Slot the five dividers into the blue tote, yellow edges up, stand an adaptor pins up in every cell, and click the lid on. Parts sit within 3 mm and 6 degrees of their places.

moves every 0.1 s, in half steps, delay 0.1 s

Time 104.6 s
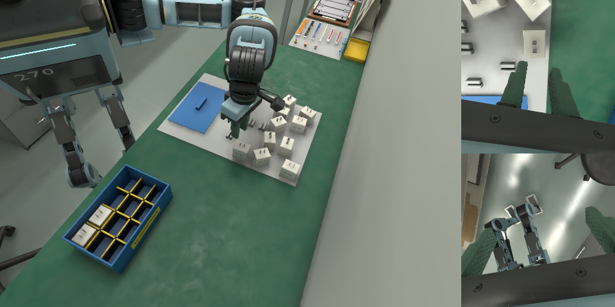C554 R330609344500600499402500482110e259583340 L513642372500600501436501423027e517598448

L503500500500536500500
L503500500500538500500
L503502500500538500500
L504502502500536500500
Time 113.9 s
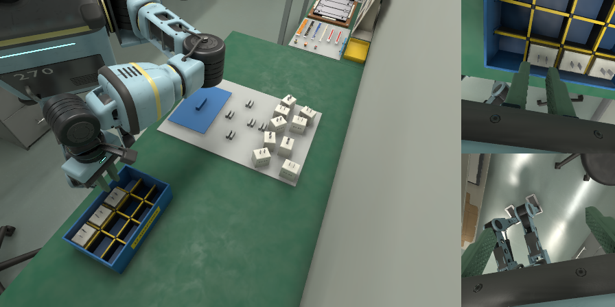C554 R330609344500600499402500482110e259583340 L437642331500600500454500411027e489596387

L584482558500532500500
L585494560501534501500
L586500561501536501500
L585502560500536500500
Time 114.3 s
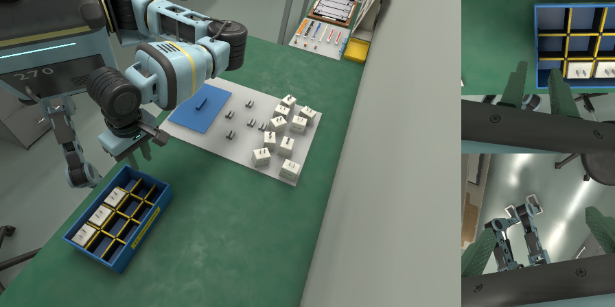C554 R330609344500600499402500482110e259583340 L455638344500600500434500425027e502594401

L585504563501534499500
L585504563501534499500e539500590
L585504560500534500500
L585504560500534500500
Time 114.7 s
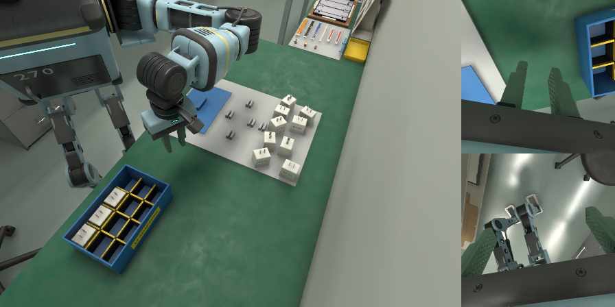C554 R330609344500600499402500482110e259583340 L474639357500600500417500445027e512596420

L586504561501534499500
L585504560501534499500
L585502560500534500500
L585502560500534500500
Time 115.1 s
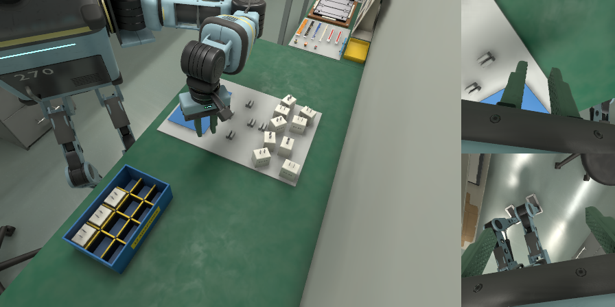C554 R330609344500600499402500482110e259583340 L493640370500600500405500468027e516597440

L586502561501534499500
L586504561501534499500
L585504560500534500500
L585504560500534500500
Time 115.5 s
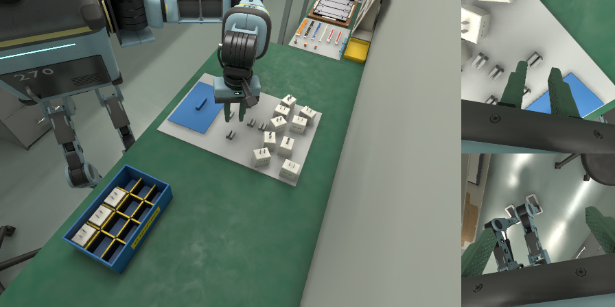C554 R330609344500600499402500482110e259583340 L511641384500600500400500493027e516598458

L585502560500534500500
L586502561500536500500
L585504563501536499500
L584504561501534499500
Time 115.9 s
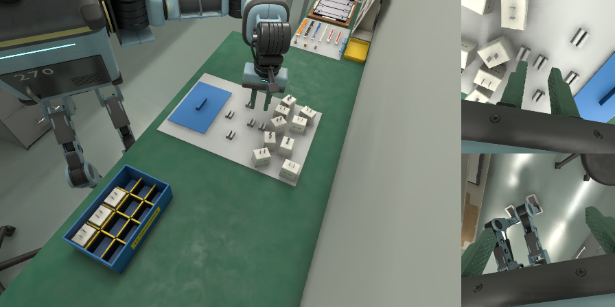C554 R330609344500600499402500482110e259583340 L530641397500600500402500519027e514598471

L581502558500532500500
L575502553499530499500
L559502541500524497500
L540502528501518499500
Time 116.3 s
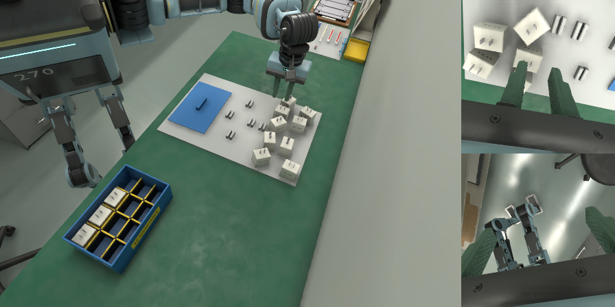C554 R330609344500600499402500482110e259583340 L547642410500600500409500541027e512598477

L518500513
L506500503
L500500500
hold
L500504500
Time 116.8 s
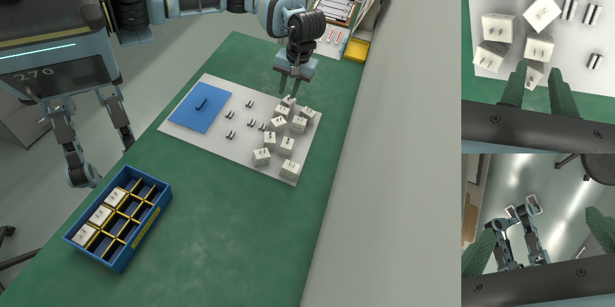C554 R330609344500600499402500482110e259583340 L551642412500600501411500546027e512598478

L499518499
L496536498
L496550498
L497554497
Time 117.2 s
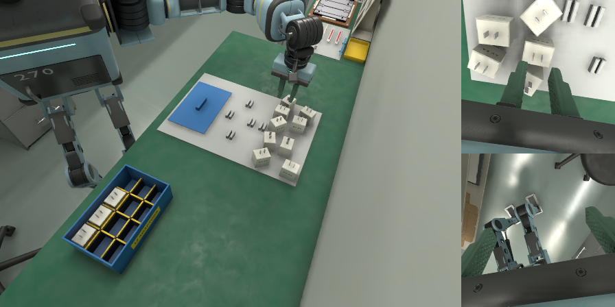C554 R330609344500600499402500482110e259583340 L550647412500600501411500546027e512598478

L499546499
L499534499
L500518500
hold
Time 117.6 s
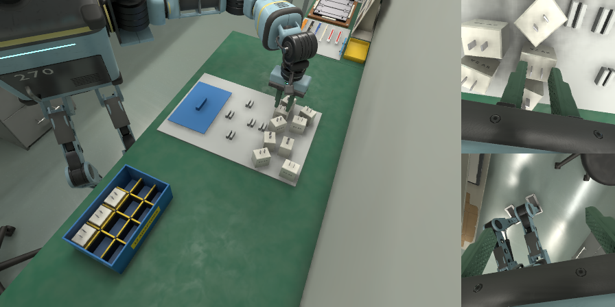C554 R330609344500600499402500482110e259583340 L550656412500600501411500546027e512599479

hold
L500500500500500500473
hold
hold
hold
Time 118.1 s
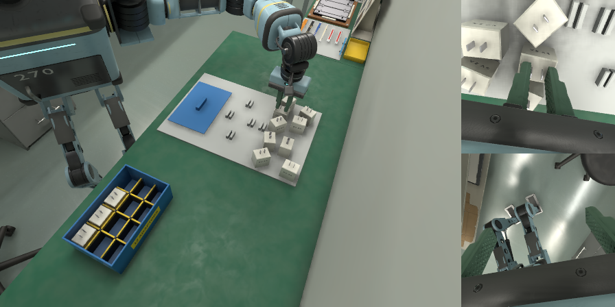C554 R330609344500600499402500482110e259583340 L550657412500600501411500546014e511599479

hold
hold
L500476500
L500450500
L500422500
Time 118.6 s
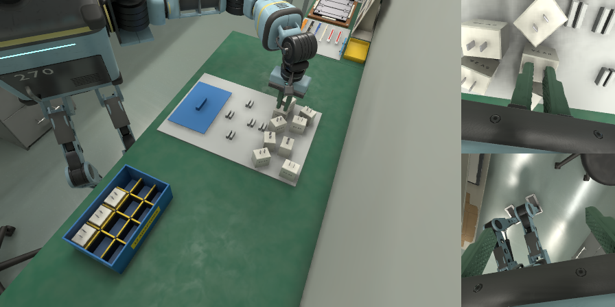C554 R330609344500600499402500482110e259583340 L550655412500600501411500546013e511599479

L494406497
L472412482500490500500
L444432465500476500500
L423460452500468500500
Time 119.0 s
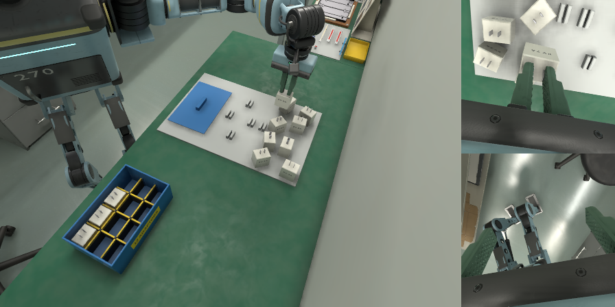C554 R330609344500600499402500482110e259583340 L548637410501600500410500543013e512597477

L414482444500464500500
L409498443501462501500
L408504441500460503500
L409506443499460501500e512500458
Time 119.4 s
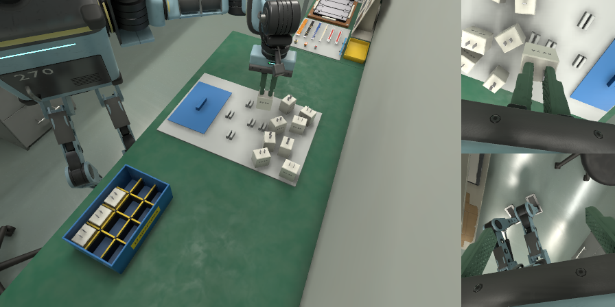C554 R330609344500600499402500482110e259583340 L529631399501600501402501518013e514598471

L409506443499462501500e511494451
L409504443500462500500e510500444
L411504441500462500500e509504431
L409506440499460501500e506504428
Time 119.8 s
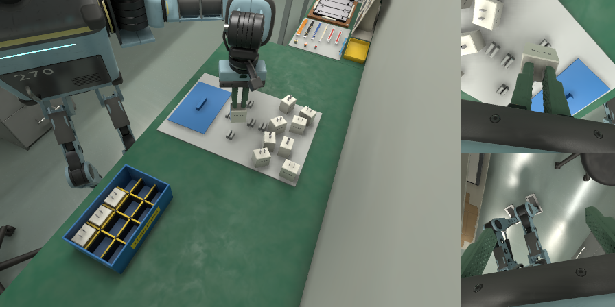C554 R330609344500600499402500482110e259583339 L510633386501600500401501489013e516598460

L408506441499460501500
L409506443500462500500
L409504443501462501500
L411504441499460501500
